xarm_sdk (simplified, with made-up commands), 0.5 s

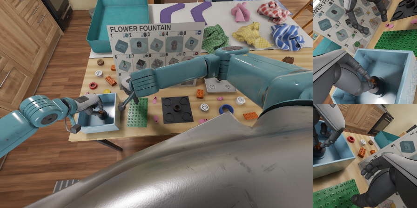R 414 -44 102, -1 3 -100, 99 17 -1, 51, tips 15 14 124, 24 79 125, 7 80 126. L 428 115 65, 0 0 -100, -64 77 0, 0, tips 15 -36 124, 17 -55 126, 6 -44 66. Base. Camera 116 -26 571, 42 -19 -89, -41 -91 0
right.set_servo_cartesian([413.8, -44.1, 101.9, -179.4, -1.7, 99.8])
right.set_gripper_position(451)
right.move_thumb(15.0, 13.6, 124.2)
right.move_index(24.2, 79.3, 125.4)
right.move_middle(6.5, 79.7, 125.6)
left.set_servo_cartesian([427.9, 115.4, 65.4, -179.8, -0.1, -140.2])
left.set_gripper_position(0)
left.move_thumb(15.0, -36.1, 124.0)
left.move_index(16.9, -54.8, 125.6)
left.move_middle(6.5, -43.7, 66.5)
base.move(0.0, 0.0, 0.0)

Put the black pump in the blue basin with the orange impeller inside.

right.set_servo_cartesian([413.8, -44.2, 101.8, -179.4, -1.7, 99.8])
right.set_gripper_position(449)
right.move_thumb(15.0, 13.9, 124.2)
right.move_index(24.1, 79.8, 125.4)
right.move_middle(6.5, 79.5, 125.5)
left.set_servo_cartesian([427.8, 115.6, 54.0, -179.8, -0.1, -140.1])
left.move_thumb(15.5, -40.4, 122.9)
left.move_index(17.4, -50.5, 124.2)
left.move_middle(6.5, -43.6, 66.5)
base.move(0.0, -0.1, 0.0)
